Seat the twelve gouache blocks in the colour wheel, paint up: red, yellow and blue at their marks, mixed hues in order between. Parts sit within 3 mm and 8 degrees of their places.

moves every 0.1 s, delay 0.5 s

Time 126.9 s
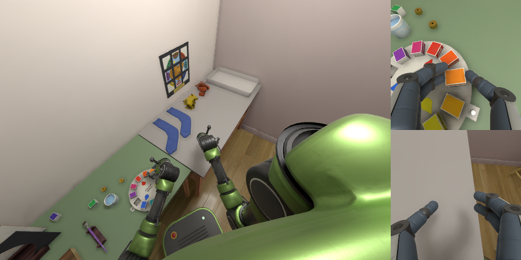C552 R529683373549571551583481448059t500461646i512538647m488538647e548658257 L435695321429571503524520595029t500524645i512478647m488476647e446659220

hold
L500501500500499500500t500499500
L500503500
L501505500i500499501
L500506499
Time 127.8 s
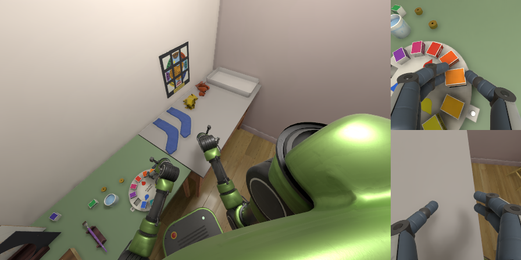C552 R529683373549571551583481448059t500461646i512538647m488538647e548658257 L434695321429571503524520595028t500523645i512480646m488476647e446659220

L500503499
Lm500502500
hold
Li500499500
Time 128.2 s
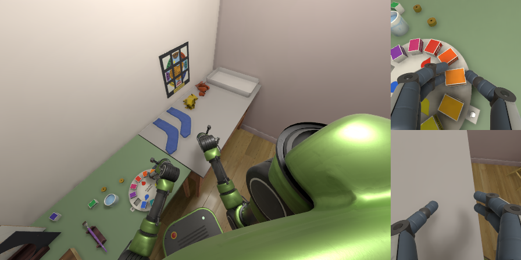C552 R529683373549571551583481448059t500461646i512538647m488538647e548658257 L435698321429571502523520595029t500523646i512479647m488477647e446659220

Lm500502499
hold
Lm500501500
L500499499t500501500i500501500m500500501
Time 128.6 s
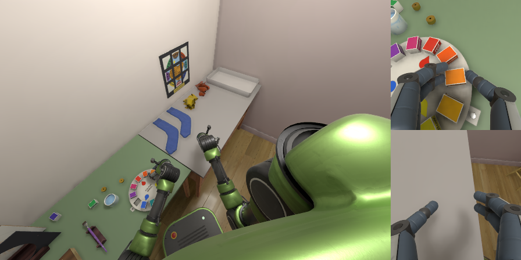C552 R529683373549571551583481448059t500461646i512538647m488538647e548658257 L435699321429571502523520595030t500524646i512478647m488476647e446659220

Lt500502500i500499500m500498500
Lt500503500i500497500m500497500
Lt500504500i500495500m500496500
Lt500508500i500490500m500492500
Lt500513500i500486500m500488500
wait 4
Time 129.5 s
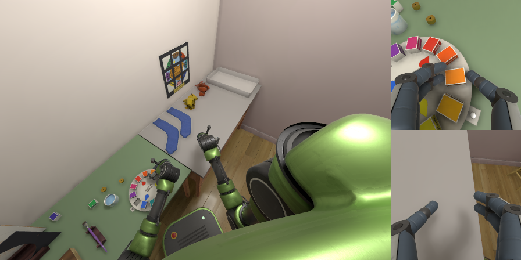C552 R529683373549571551583481448059t500461646i512538647m488538647e548658257 L435699321429571502523520595039t500528646i512474647m488472647e446659220

hold
hold
L500499499
L500496499
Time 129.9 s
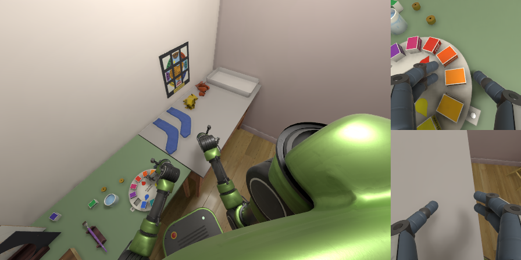C552 R529683373549571551583481448059t500461646i512538647m488538647e548658257 L435699321429571502523520595060t500539646i512462647m488462647e446659220

L500492499
L495485496500498500500
L485478492500496500500
L471476485500492499500
L456482478500488499500
L445489473500485498500
L440495471500484499500
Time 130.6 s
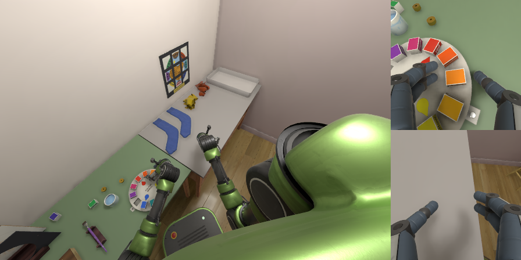C552 R529683373549571551583481448059t500461646i512538647m488538647e548658257 L434697321429571502523520595060t500539646i512462647m488462647e446659220

L438498470500483499500
L439499470501483499500
L438500470501483499500
L438499470501484499500
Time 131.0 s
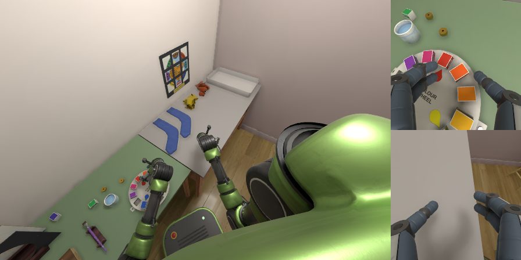C552 R529683373549571551583481448059t500461646i512538647m488538647e547658257 L422691316431572494513520597060t500539646i512462647m488462647e445659217

L438499470501484499500
L438499470501484499500
L438499470501483499500
L438500470501483499500
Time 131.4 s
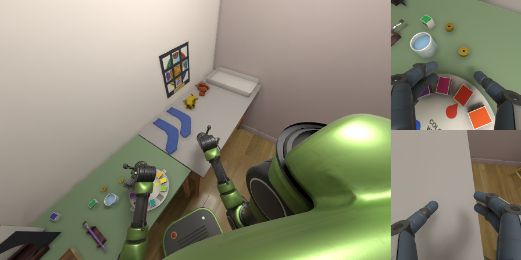C552 R529683373549571551583481448059t500461646i512538647m488538647e548658257 L402690306435573482494519598060t500539646i512462647m488462647e445659213

L438499470501483499500
L439499470501484499500
L438499470501484499500
L438500469501484499500
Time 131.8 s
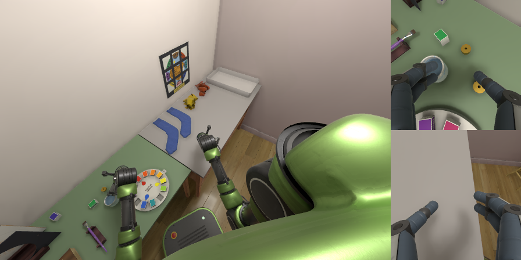C552 R529683373549571551583481448059t500461646i512538647m488538647e548658257 L384690297440575472479519596060t500539646i512462647m488462647e446659213

L438499470501484499500
L438499470501484499500
L438499470501484500500
L438499469501483500500
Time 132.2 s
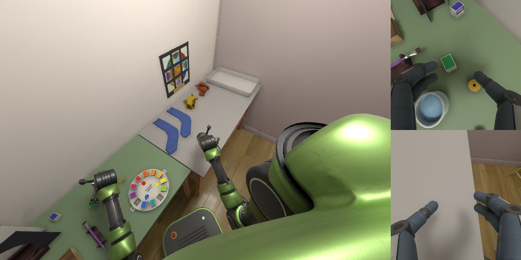C552 R529683373549571551583481448059t500461646i512538647m488538647e548658257 L362690286448576461459518590060t500539646i512462647m488462647e443659220

L440499470502484500500
L444498472502485500500
L453500477501488500500
L466502483501491500500
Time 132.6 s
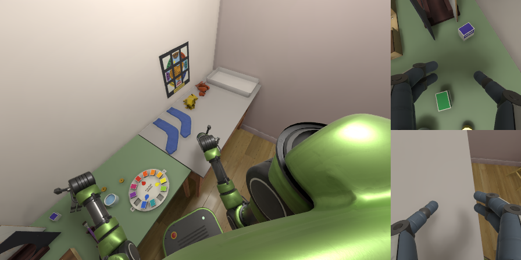C552 R529683373549571551583481448059t500461646i512538647m488538647e548658257 L344690278456577454446518582060t500539646i512462647m488462647e438658225

L479506489500494500500
L490509494
L496509497
hold
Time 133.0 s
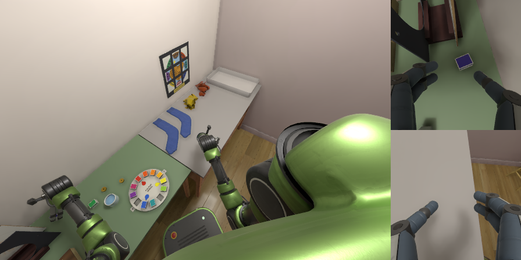C552 R529683373549571551583481448059t500461646i512538647m488538647e548658257 L323691267467579448431517570060t500539646i512462647m488462647e423655233

hold
hold
hold
L501499500
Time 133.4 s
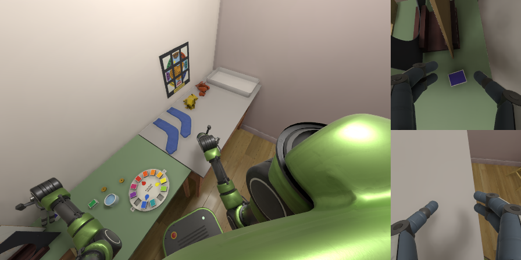C552 R529683373549571551583481448059t500461646i512538647m488538647e548658257 L317693264470579446427517566060t500539646i512462647m488462647e419653235

hold
L502499501
hold
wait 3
L500506499t500491500i500508500m500509500
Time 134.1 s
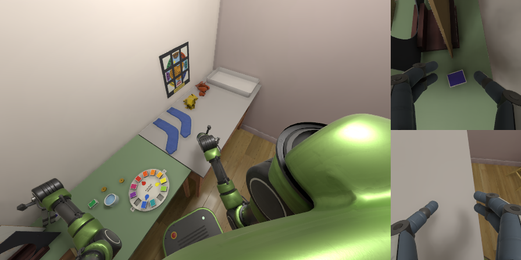C552 R529683373549571551583481448059t500461646i512538647m488538647e548658257 L317694264470579446427517566060t500539646i512462647m488462647e419653235

L500513499t500488500i500512500m500512500
L500517498t500488500i500512500m500512500
L501515499t500498499i500502499m500502499
L501510499501500500500t500494499i500504499m500505499
Lt500499500i500501500m500502500
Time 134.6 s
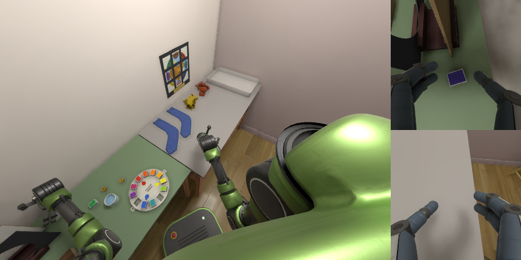C552 R529683373549571551583481448059t500461646i512538647m488538647e548658257 L317694265470579446427517566057t500538646i512463647m488463647e419653235

Lt500495499i500504500m500505499
Lt500495499i500504500m500505499
Lt500500501i500500501m500501500
Lt500498500i500501500m500503500
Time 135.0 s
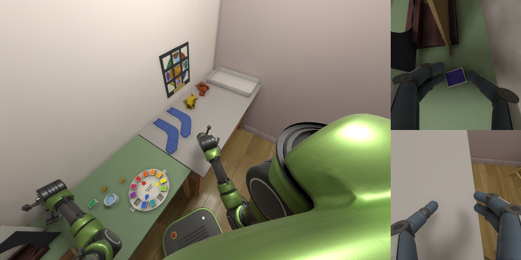C552 R529683373549571551583481448059t500461646i512538647m488538647e548658257 L317700264470579446427517566038t500528645i512473646m488473647e419653234

Lt500496499i500502499m500504499
hold
L501494500t500495499i500503499m500506499
L501485499
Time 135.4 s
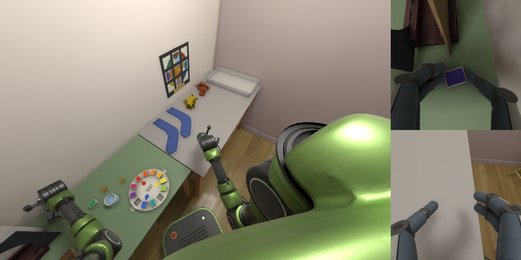C552 R529683373549571551583481448059t500461646i512538647m488538647e548658257 L317700264470579447427517566031t500524645i512476646m488476646e419653234

L504473501500502500500
L510461504499504499500i500502500
L522459509499510497500m500507498
L536465515498517495500
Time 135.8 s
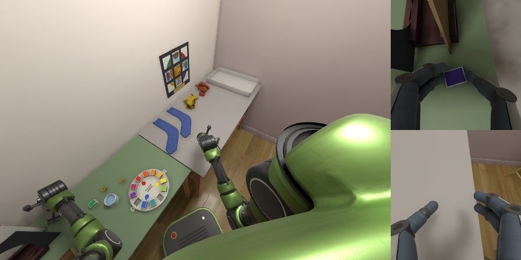C552 R529683373549571551583481448059t500461646i512538647m488538647e548658257 L317700264470579447427517566029t500523645i512478646m488476647e419653234

L550477520497523494500m500506498
L559488523497528494500t500497500i500499501m500505499
L565495522497531494500
L567499520497533494500t500498499
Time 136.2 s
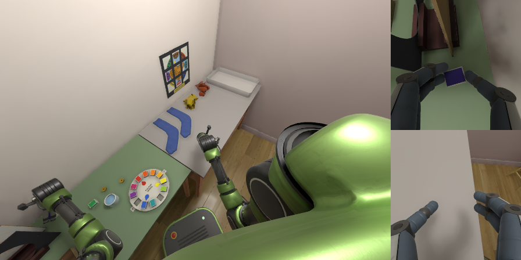C552 R529683373549571551583481448059t500461646i512538647m488538647e548658257 L319691265469579447429517568028t500523645i512480645m488476647e420653234

L569500518497534494500t500498499i500499500m500504499
L569500516498534495500t500499499i500499500
L570500514499534496500t500499500
L570500512500534497500
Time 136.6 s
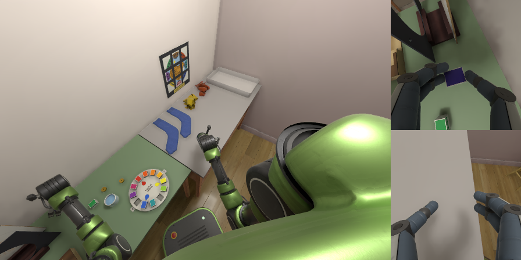C552 R529683373549571551583481448059t500461646i512538647m488538647e548658257 L337684273459580456454524586028t500523646i512480646m488476647e432657228

L571500509501534498500t500497500i500501500m500505499
L571500506502535498500t500496499
L571500504503535499500
L571500502504535499500t500497499
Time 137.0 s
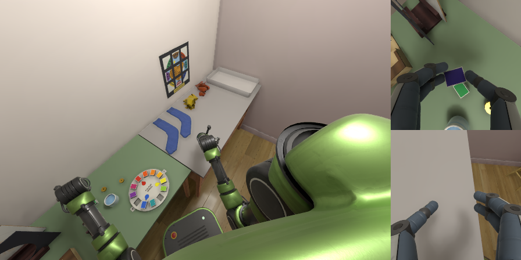C552 R529683373549571551583481448059t500461646i512538647m488538647e548658257 L359684279449581471491528596029t500524645i512479646m488476647e445659217

L571501499505535499500t500498500i500499500m500504499
L570501497506535500500t500499500
L568501495507534500500m500503499
L563501493508531501500i500499500
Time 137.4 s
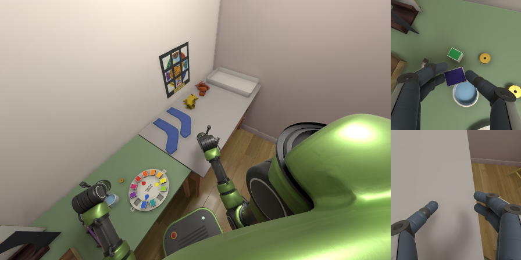C552 R529683373549571551583481448059t500461646i512538647m488538647e548658257 L381684282443582494529527592028t500523645i512479646m488476647e456657202

L553505493507526500500i500499500
L539512493506519500500
L525521496504513500500
L513531497m500504499
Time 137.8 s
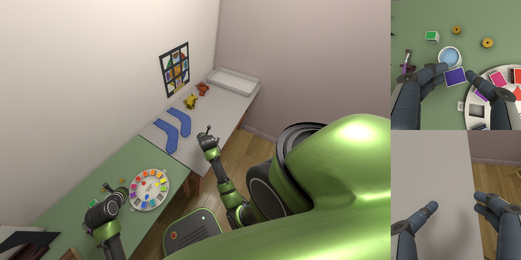C552 R529683373549571551583481448059t500461646i512538647m488538647e548658257 L402684283445582517558523578029t500524646i512479646m488476647e461653188

L506531499t500498499
L503521499i500501500
L501510499t500497499
Lt500496499m500505499
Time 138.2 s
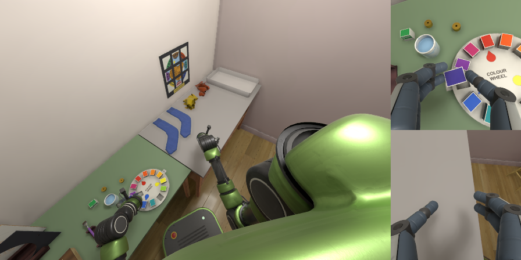C552 R528683373549571551583481448059t500461646i512538647m488538647e547658258 L419687282453579539579518559030t500524646i512478646m488476647e464644170

Li500502499m500506499
hold
Li500501500m500505499
hold
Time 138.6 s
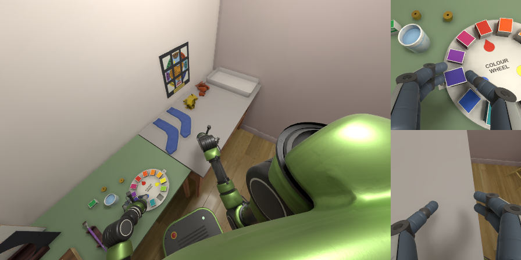C552 R529683373549571551583481448059t500461646i512538647m488538647e548658257 L421694281454579541580517557029t500524645i512478646m488476647e464643169

Lt500497499i500499500
Li500499500m500504499
L500500499t500498500
hold
Lm500505499
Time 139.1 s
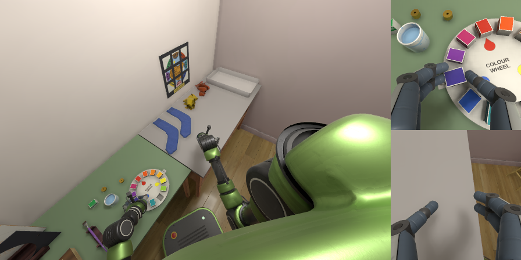C552 R529683373549571551583481448059t500461646i512538647m488538647e548658257 L421695281454579541580517557028t500523645i512479646m488476647e465643169

Lt500497499
Lm500504499
L500500500t500498499
L500501500i500499500m500503499
L501503500m500504499
L501505500500500501500t500497499i500501500m500505499
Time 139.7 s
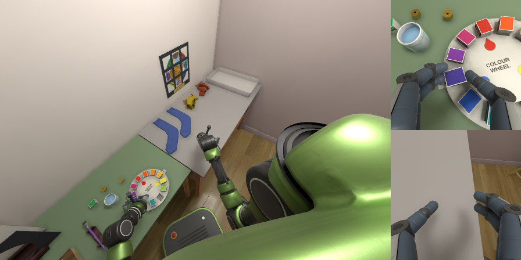C552 R529683373549571551583481448059t500461646i512538647m488538647e547658257 L420695281454579541580517557029t500524646i512479646m488476647e465643169

L501506500t500496499m500506499
L500507500t500495499i500502500
L500507499m500506498
L500507499t500496499
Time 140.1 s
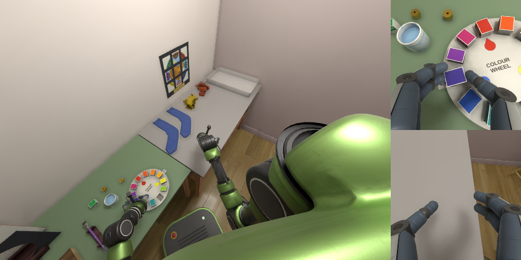C552 R529683373549571551583481448059t500461646i512538647m488538647e547658257 L420695281454579541580517557029t500524645i512478646m488476647e465643169

L500505499t500498500i500499500m500505499
L500503500m500504499
Lt500499500i500498500
hold
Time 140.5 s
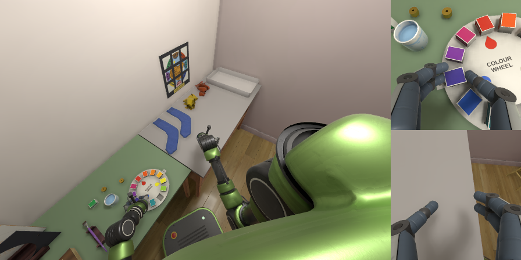C552 R529683373549571551583481448059t500461646i512538647m488538647e548658257 L421698281453578541580518557027t500523645i512480646m488476647e464643169

Lm500503499
hold
Lm500504499
Lt500499500m500502500
Lt500501500m500501500
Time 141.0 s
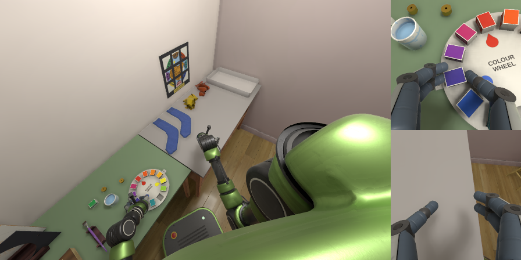C552 R528683373549571551583481448059t500461646i512538647m488538647e547658257 L421699282453578541580518557030t500523645i512478646m488475647e464643169

Lt500502500i500498500m500499500
Lt500503500i500497500m500497500
Lt500505500i500495500m500496500
Lt500510500i500492500m500492500
Lt500518500i500487500m500488499
Lt500519500m500491499
Lt500517500
Lt500513500m500498500
L500502499499500500500
hold
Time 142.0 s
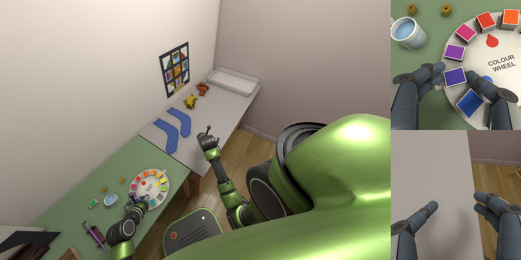C552 R528683373549571551583481448059t500461646i512538647m488538647e547658257 L421699282453578541580518557041t500528645i512472646m488470647e464643169

Lt500506501i500499501
L501502500t500505501
L501499500t500504501
L501495500t500503501
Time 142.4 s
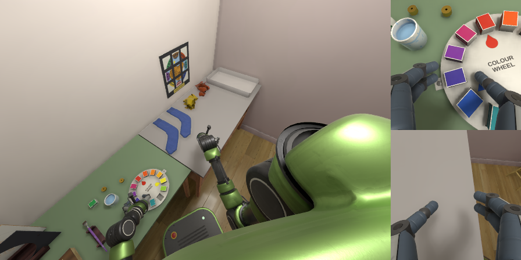C552 R528683373549571551583481448059t500461646i512538647m488538647e547658258 L420698282453578541580518557061t500541645i512463646m488463646e464643169

L496480502
L488458506499499500500t500499501
L476443511500498500500t500495500
L464440516500496500500t500494500
L454446519499496500500
